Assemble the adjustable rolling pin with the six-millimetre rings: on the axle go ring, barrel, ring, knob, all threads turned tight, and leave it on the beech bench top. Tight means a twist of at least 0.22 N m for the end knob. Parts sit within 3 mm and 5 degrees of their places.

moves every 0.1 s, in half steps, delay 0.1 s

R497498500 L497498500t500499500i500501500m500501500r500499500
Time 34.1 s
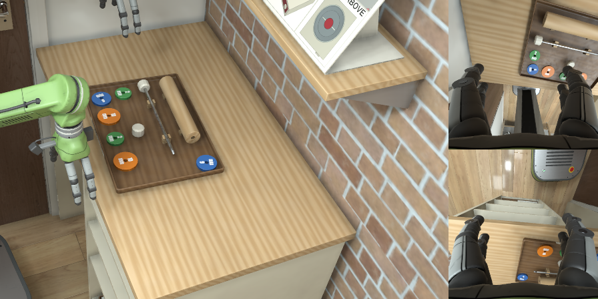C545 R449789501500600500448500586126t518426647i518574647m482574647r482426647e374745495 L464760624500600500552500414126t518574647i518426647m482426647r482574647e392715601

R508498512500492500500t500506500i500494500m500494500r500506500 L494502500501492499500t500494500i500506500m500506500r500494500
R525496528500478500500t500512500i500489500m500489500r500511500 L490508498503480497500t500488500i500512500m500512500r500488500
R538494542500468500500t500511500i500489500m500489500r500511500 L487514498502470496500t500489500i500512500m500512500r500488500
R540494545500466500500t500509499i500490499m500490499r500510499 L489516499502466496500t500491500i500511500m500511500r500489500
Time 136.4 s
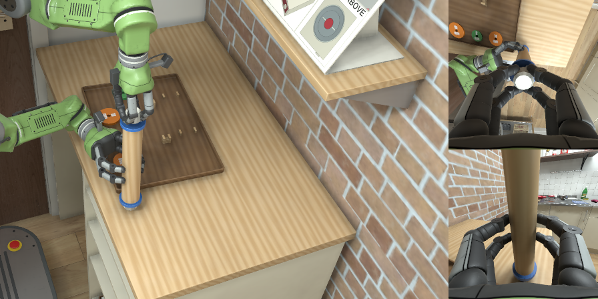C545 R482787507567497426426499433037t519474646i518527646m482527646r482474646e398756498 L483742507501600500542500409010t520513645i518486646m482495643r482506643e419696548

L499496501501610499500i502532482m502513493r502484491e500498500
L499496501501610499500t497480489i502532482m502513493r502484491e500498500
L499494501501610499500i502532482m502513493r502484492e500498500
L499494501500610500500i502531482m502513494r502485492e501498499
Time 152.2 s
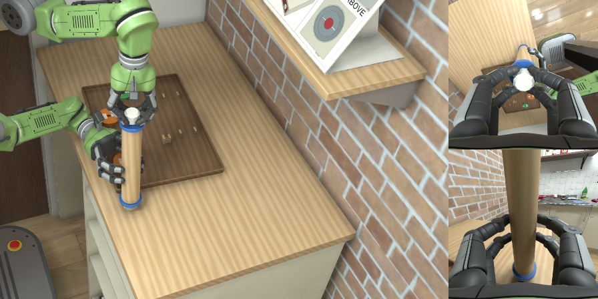C545 R482787507567497426426500433037t519474646i518527646m482527646r482474646e399755499 L483743507500600500400500496011t519513644i518487645m482491643r482510643e421706546

L497496500501592499500
L496496501501606499500
L497496503500608500500t499486493i500524488m500516491r500483491
L497496503500608500500t499483491i500527485m500520489r500480489
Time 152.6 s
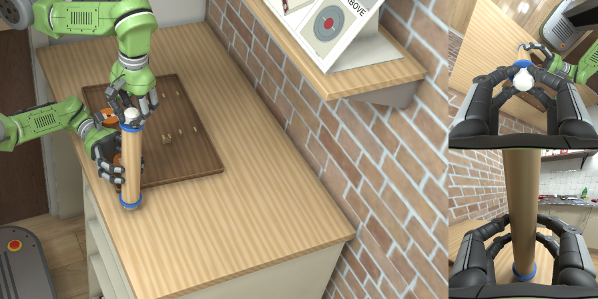C545 R482787507567497426426500433037t519474646i518527646m482527646r482474646e399755499 L483743507501600500419501558011t519513644i518486645m482491643r482509643e420703547

L499496501500608500500t499481490i500530483m500523487r500477487
L497496500501610499500
L497496500501610499500
L496496501501608501500
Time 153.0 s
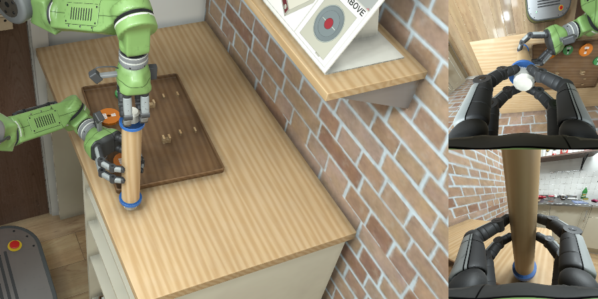C545 R482787507567497426426500433037t519474646i518527646m482527646r482474646e399755499 L483743507501600500484500599009t520512644i518487644m482492643r482509643e420700547

L497494503501608501500
L497496503501608499500e501492499
L497496503501610499500e501502499
L497494503503610500500e501500499
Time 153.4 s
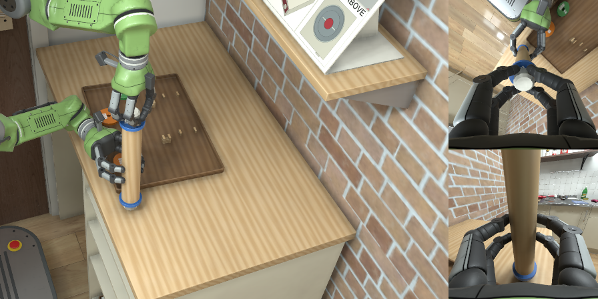C545 R482787507567497426426500433037t519474646i518527646m482527646r482474646e398755499 L483743507501600500558500581009t520512644i518487644m482492643r482509643e419697548

Re503494503 L499494501503610500500e503498497
L499496501500608500500
L497496503500604500500t498482490i501530482m501521487r501477487e500496500
L497494503501582499500
